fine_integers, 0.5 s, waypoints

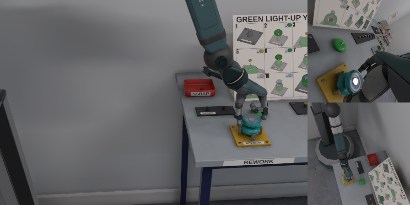R 674 -74 65, 4 -21 -98, 99 15 0, 44, tips 15 6 124, 15 87 126, 6 43 74. Camera 263 -808 627, 14 83 -53, 98 -17 -2
67391,-7412,6543,19362,22507,-2051,4359,1519,641,12444,1475,8682,12554,629,4319,7379

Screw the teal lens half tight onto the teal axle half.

67167,-7209,6248,9927,21183,-4344,4399,1517,654,12446,1478,8684,12553,631,4352,7357
